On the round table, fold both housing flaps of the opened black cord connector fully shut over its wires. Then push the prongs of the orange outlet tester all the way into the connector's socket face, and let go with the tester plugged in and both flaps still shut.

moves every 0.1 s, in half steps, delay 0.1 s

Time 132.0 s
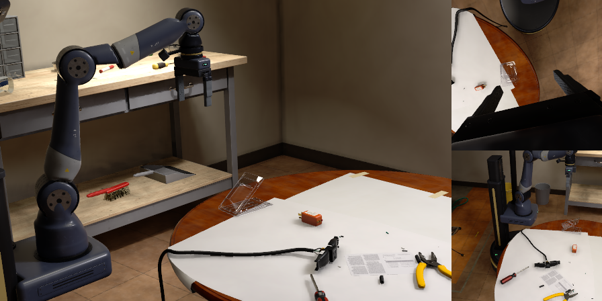C517 R473614754500600500433500574110e397578727

hold
R505502496499504498500
R513508490500508496496
R532522479501520491500
R555536465499536486497
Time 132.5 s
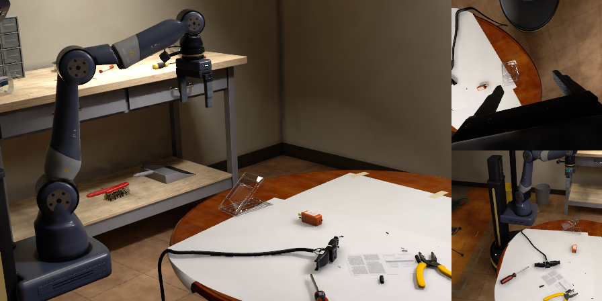C517 R477616752503600500439502579106e397578727

R574548453498548479500
R584552445499554475496
R590556439498558473500
R589556441498558473496
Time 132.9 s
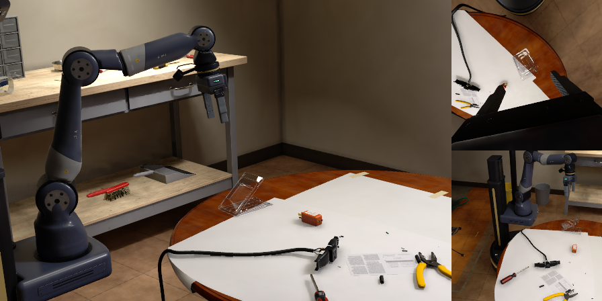C517 R495628741519598494475511596099e402579726

R590558440497560471500
R588554439498558473497
R587556437500558472500
R589558437497558471497
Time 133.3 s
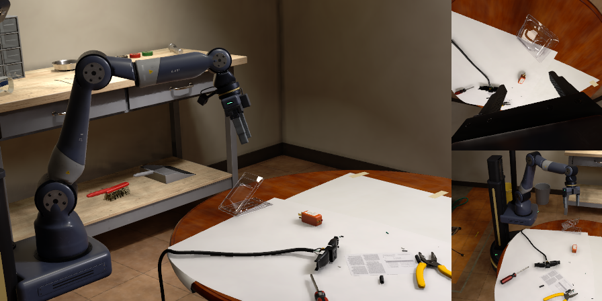C517 R514640728533593481522512597092e412583725

R584560441496554474500
R579566445499548477500
R574570447498540479500
R572578448498534484496
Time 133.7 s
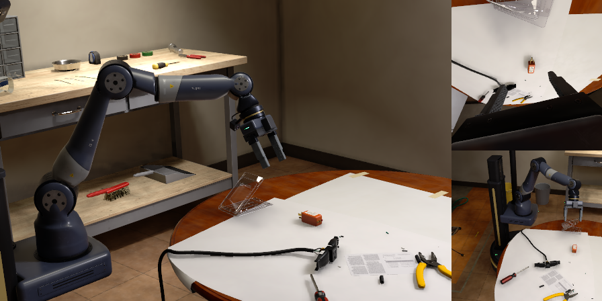C517 R532655716538586467557507582089e427591725

R568576454499530486500
R559570459499528486500
R543552468499520487500
R527530481500512494500
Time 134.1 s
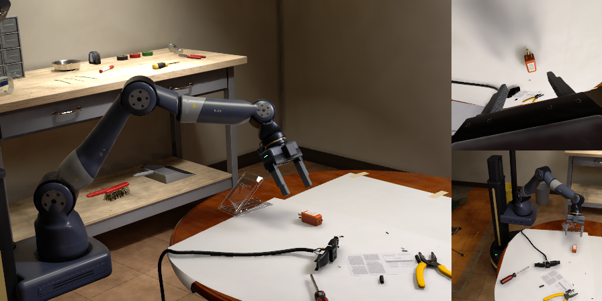C517 R545670707538583459572501569085e440602724

R512512491
R503504497499502498500
hold
R498498501
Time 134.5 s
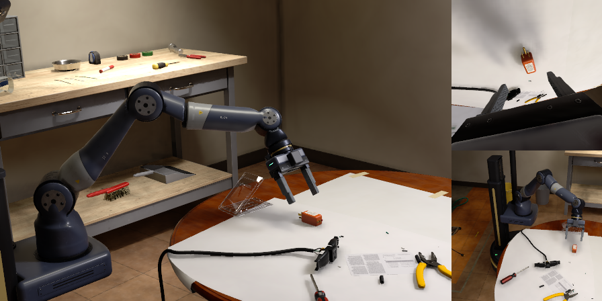C517 R547672705538582457574500567085e442604724

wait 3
R498496501
hold
hold
R497500499500500500493
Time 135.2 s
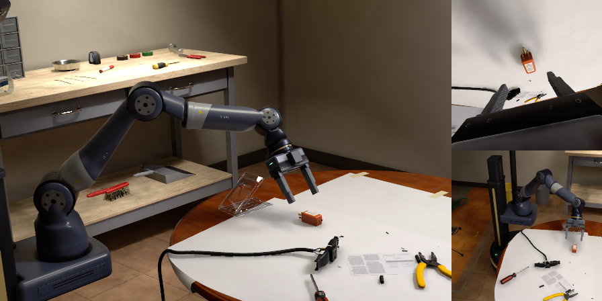C517 R547672706538582457574500567085e442604724

R500506500
R506516500500500500480
R514530499
R518540497499500498481
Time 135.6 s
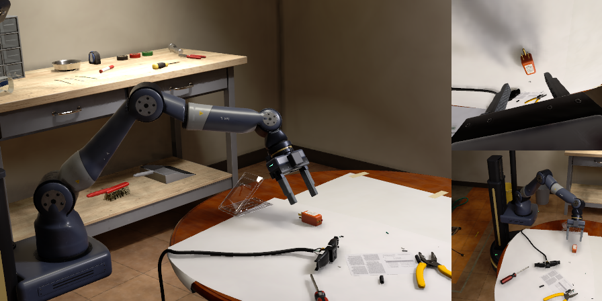C517 R548675706538582457574500567065e444606724

R517544495
R512538493500500500492
R510532492
R507528491
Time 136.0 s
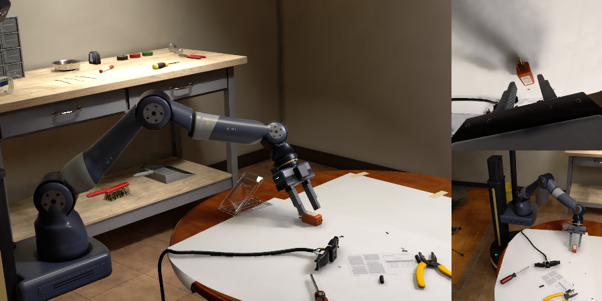C517 R552684705538582457574500567044e449612724

R504518494
R502510495
R501504497
R499500498502500499497
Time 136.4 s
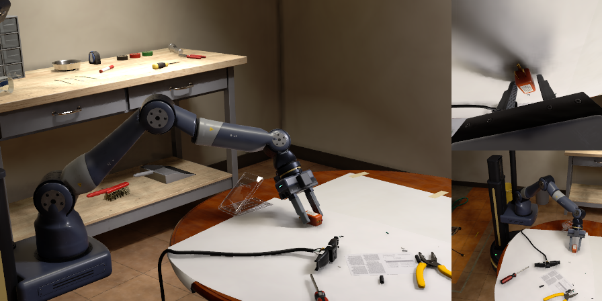C517 R553688703538582457574500567044e450614724

R498498501
R497498499500500500460
hold
R498498501
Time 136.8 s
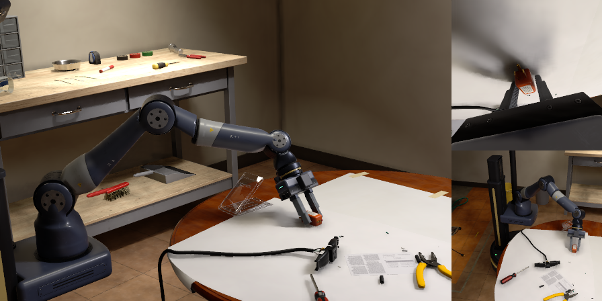C517 R553688703538582458574500567028e450613723

hold
hold
hold
R497492499499496503500
R496482500498494507500
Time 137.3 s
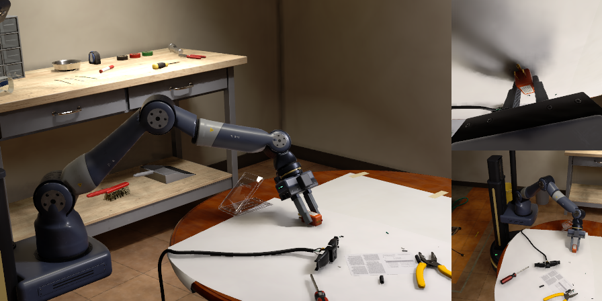C517 R553688703538582458574500567027e450613723

R490470496500486517500
R479464491500478528500
R463466482498470538500
R447474476497464546500
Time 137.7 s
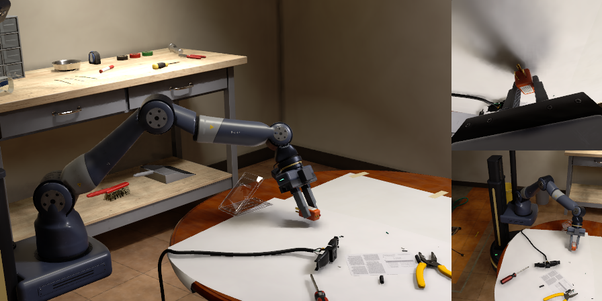C517 R550682702530587462563512577027e449612721

R438480469497462551500
R432482465497458553500
R431482463497458553500
R433482462495460553500
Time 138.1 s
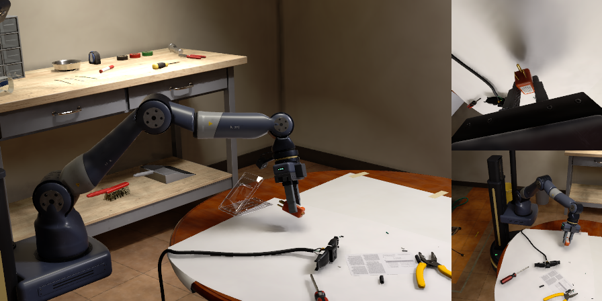C517 R536678695507593465528532590027e449611717

R433486462494460556500
R433490462496460555500
R433496462496458555500
R435502461495458553500
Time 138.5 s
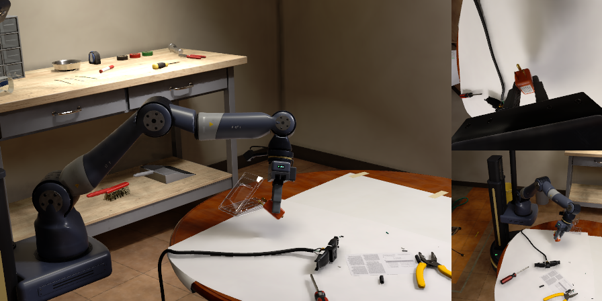C517 R522675686481590460484537591027e450613715

R437504460495460552500
R439504460495460553500
R440504462495460553500
R444506462497460551500
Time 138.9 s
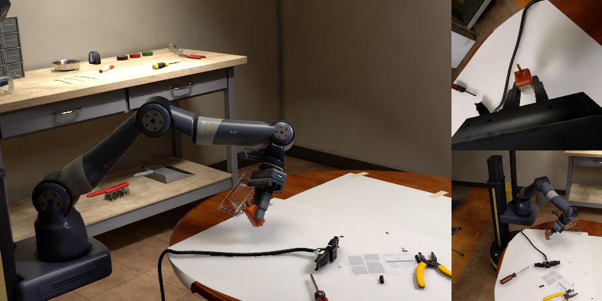C517 R509676678461576448444525579027e449612714

R453508467496464545500
R462514474496470538500
R477522485498478527500
R491526493500486517500
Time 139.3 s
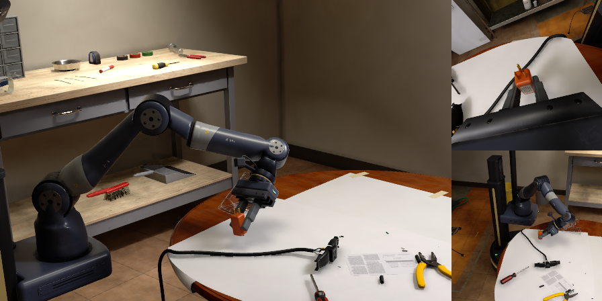C517 R499679671454561435421505561027e448612714

R497520497499494509500
R498514501500496504500
hold
hold
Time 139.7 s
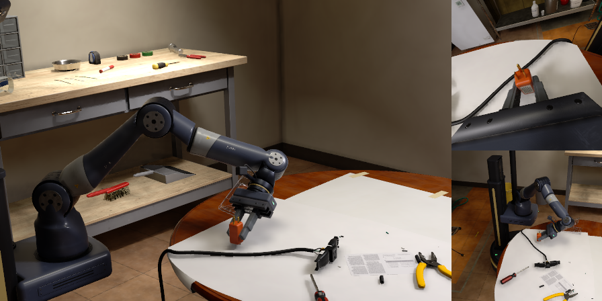C517 R499683670454558433417500556027e450613715

hold
R497500499
R500504500
R500506500
R498508501498500501500
